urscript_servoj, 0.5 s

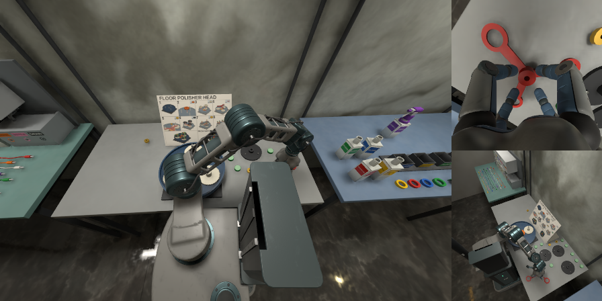R joints 80 80 46 78 0 55 -78, -352 -325 47, 0 0 -100, 14 -99 0, 54, tips 0 -36 158, 36 0 157, 0 37 158, -36 0 157. Torso joints 575. Base. Head -90 52. Camera -60 87 741, 0 -62 -79, -100 0 0
servoj([1.3948, 1.3986, 0.8064, 1.3697, -0.0058, 0.9668, -1.3562])
rq_move(169)
set_thumb([0.000, -0.036, 0.158])
set_index([0.036, 0.000, 0.157])
set_middle([0.000, 0.037, 0.158])
set_ring([-0.036, 0.000, 0.157])
set_torso([0.575])
set_base([0.000, 0.000, 0.0000])
set_head([-1.5689, 0.9060])

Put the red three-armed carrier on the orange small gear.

servoj([1.3938, 1.4003, 0.8446, 1.3755, -0.0060, 0.9215, -1.3559])
set_index([0.037, 0.000, 0.157])
set_base([0.000, 0.000, -0.0003])
set_head([-1.5667, 0.9057])
